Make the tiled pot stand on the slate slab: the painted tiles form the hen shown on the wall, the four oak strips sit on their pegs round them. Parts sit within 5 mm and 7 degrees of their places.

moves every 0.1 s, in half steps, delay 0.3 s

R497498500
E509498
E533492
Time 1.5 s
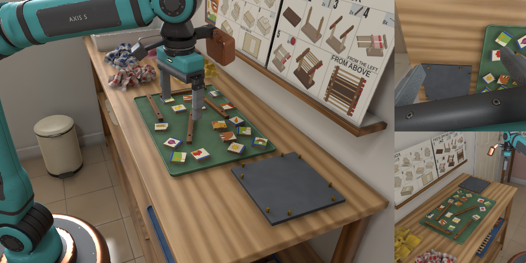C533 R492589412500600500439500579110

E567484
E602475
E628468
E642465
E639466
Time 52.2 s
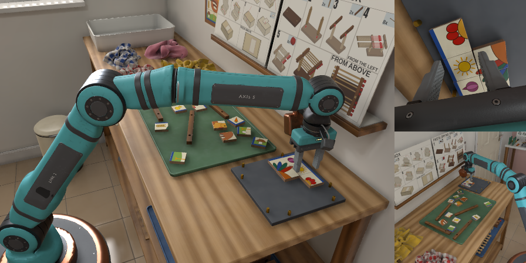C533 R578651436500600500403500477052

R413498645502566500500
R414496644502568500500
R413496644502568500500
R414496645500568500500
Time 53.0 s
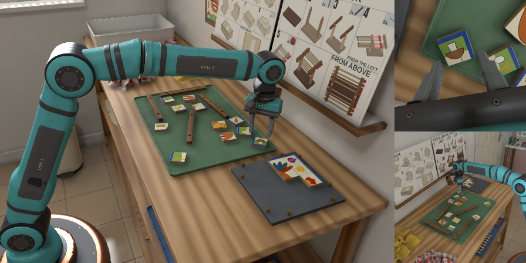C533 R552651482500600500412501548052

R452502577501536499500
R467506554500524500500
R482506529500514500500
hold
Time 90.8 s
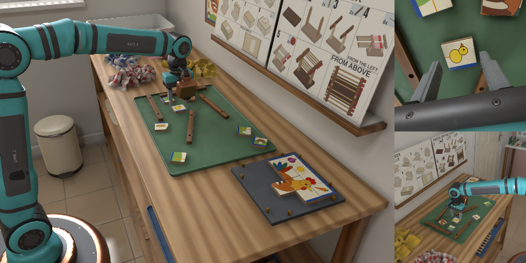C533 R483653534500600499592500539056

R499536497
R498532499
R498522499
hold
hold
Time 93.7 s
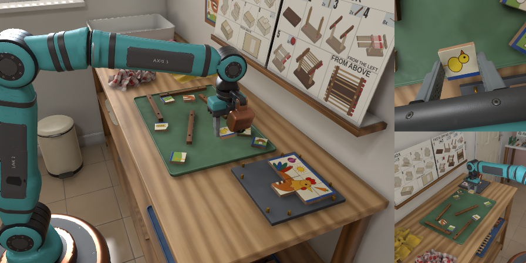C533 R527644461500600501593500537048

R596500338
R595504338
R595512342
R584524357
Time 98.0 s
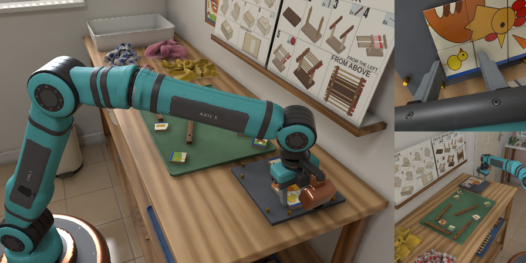C533 R565656407516599506592483535052

R469436535494498510504
R445444575494498517500
R420458610493498519500
R403472638493498519500
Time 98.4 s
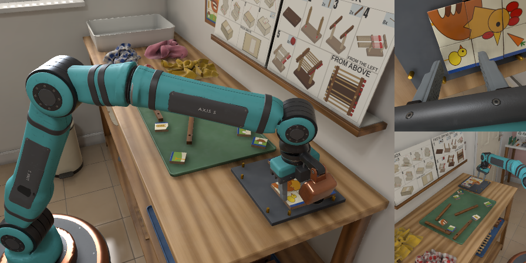C533 R564650408515599506592484536052

R396484648493498519500
R396492652495498513500
R397498653
R396498654500496504500
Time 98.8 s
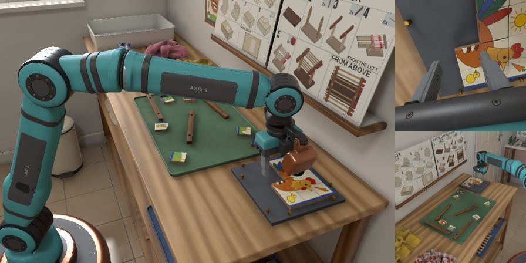C533 R552644425505600502593495537056

R396496654
R399498655
R398498655500498500500
R400498655500498500500
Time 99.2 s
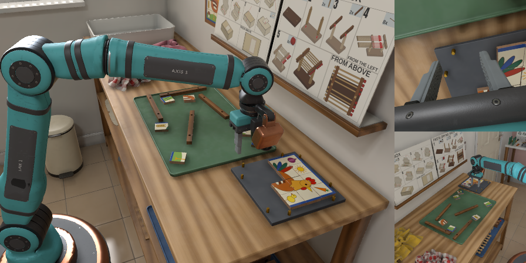C533 R536644449501600500592500538056

R399498655500496500500
R399496655
R400498655502496501500
R398498656
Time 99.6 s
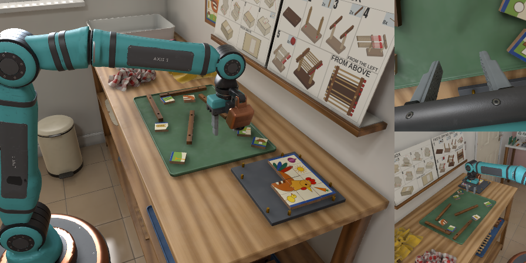C533 R521644473500600499592500539056

R398498656
R397498655502498501500
R399498656
R401498655502496501500
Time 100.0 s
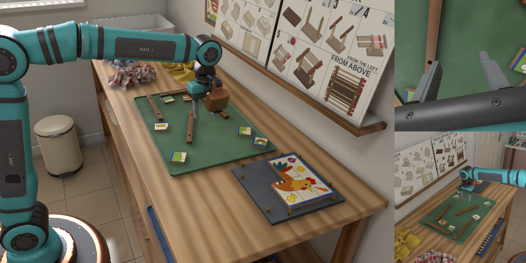C533 R505644498500600499591500541056

R400500656
R399504656
R402510653502498501500
R413522638502498501500
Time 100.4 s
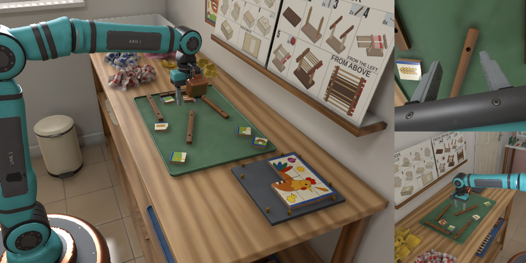C533 R488644525500600499591500543056

R425532615
R447540583502498501500
R464540556
R481528531
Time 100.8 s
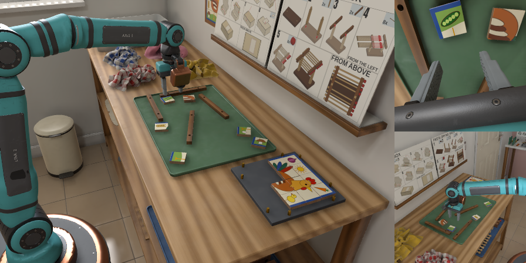C533 R475646546500600499590500543056

hold
hold
hold
hold
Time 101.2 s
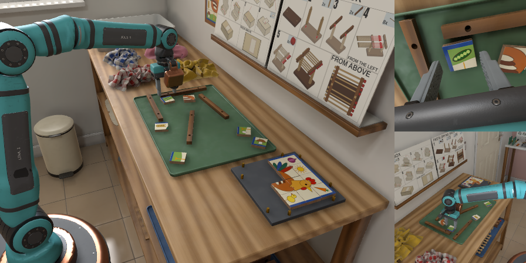C533 R469652555500600499590500544056

hold
R499498497
R500500496
hold
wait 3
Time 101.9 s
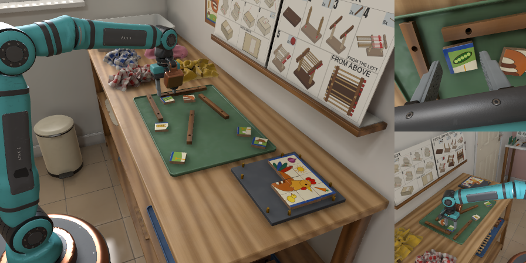C533 R469652555500600500590500544056

R499512497
R499528497
R499536497
R499534497
R499522497
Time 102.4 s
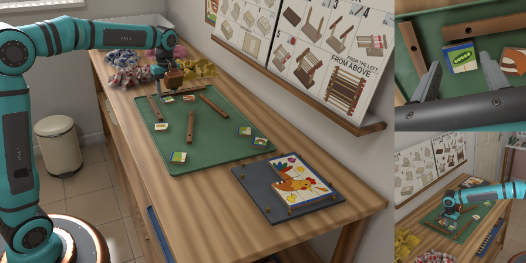C533 R469653555500600500590500544056

hold
hold
R500498500501500498490
hold
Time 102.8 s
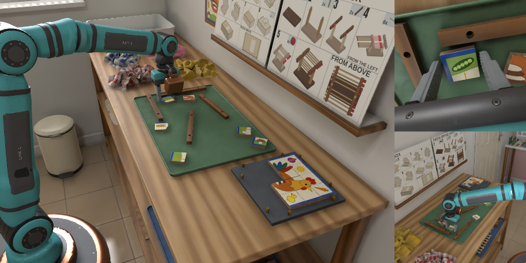C533 R469659555500600499590500544056

hold
R499498497
R499494497
R499474497
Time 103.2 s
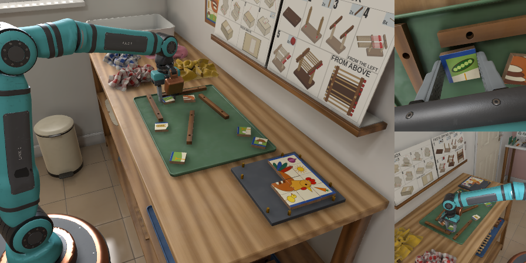C533 R469659555501600500590500544048

R500448496
R507430481502496501500
R519426460500490500500
R542436420500478500500
R562446383500468500500
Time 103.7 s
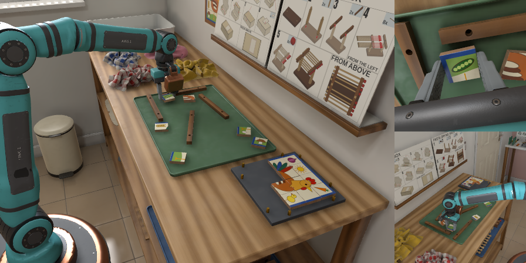C533 R469655555501600500590499544048

R575464354500460500500
R583480342500458500500
R584492339500456500500
R584498337498456499500
